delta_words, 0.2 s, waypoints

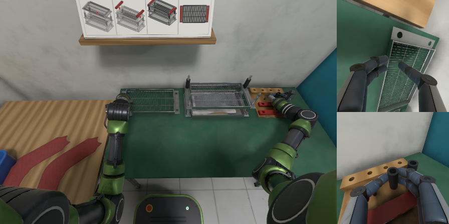R 632 659 576, 35 37 86, 93 0 -38, 16, tips 0 -16 145, 12 17 146, -12 16 146. L -215 656 479, -5 93 37, -15 -38 91, 22, tips 0 20 146, 12 -18 147, -12 -19 146. Base. Head 0 55. Camera 1509, 0 82 57, 100 0 0

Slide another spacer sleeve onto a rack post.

R close 15t500508497i500494498m500494498 L left 1 tipaway 0 open 1t500501499i500500500m500500500 B500500500
